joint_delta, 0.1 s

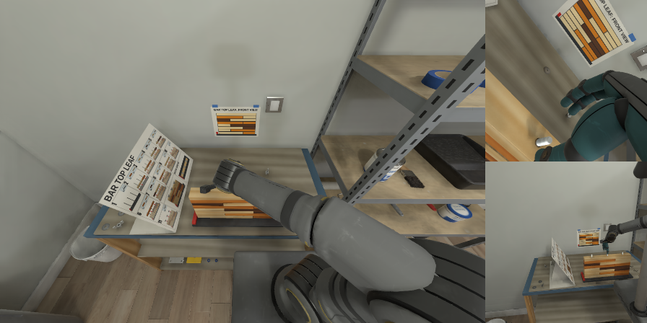R joints -33 -16 11 130 -37 47 65, 350 182 242, 2 -9 -100, 100 -1 2, 54, tips 13 6 105, 17 73 105, 3 73 106. Torso joints 591. Base. Head 0 47. Camera 18 159 713, 68 0 -73, 0 -100 0

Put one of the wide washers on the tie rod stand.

R523563456414512484425499t500500500m500500500 B500500500
